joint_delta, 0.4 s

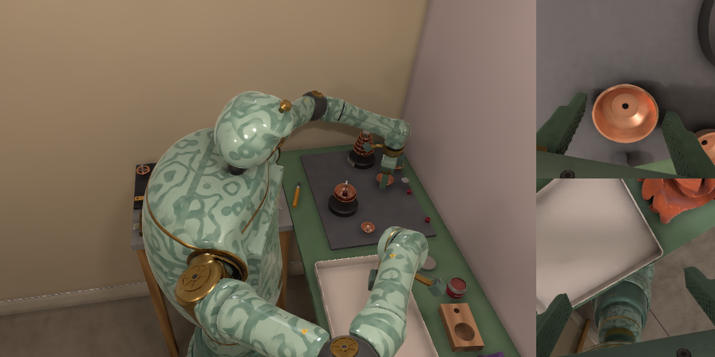R joints 119 33 -107 115 -101 94 -131, 395 -116 263, 0 0 -100, 0 -100 0, 110. L joints 49 69 -58 71 105 -89 16, 433 552 35, 0 0 -100, 18 98 0, 74. Torso joints 392. Base. Camera 247 -686 1168, -14 71 -69, 98 19 0

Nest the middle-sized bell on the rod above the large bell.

L500500500499500500500473 B500500500
